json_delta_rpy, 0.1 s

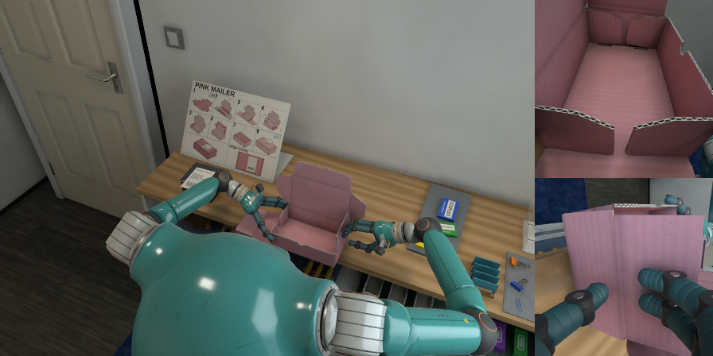R 461 -133 905, 0 85 -53, 1 53 85, 23, tips 0 -21 146, 12 19 147, -12 19 147. L 469 97 868, -4 -92 -38, -100 2 5, 126, tips 0 81 142, 12 -80 143, -12 -80 143. Base. Camera -424 -283 1890, 68 33 -65, 42 -91 -1

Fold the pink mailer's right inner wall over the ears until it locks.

{"right": {"position": {"x": 0.2, "y": 4.7, "z": -4.7}, "rotation": {"roll": -1.4, "pitch": -0.1, "yaw": 0.0}, "grip": 0.19}}
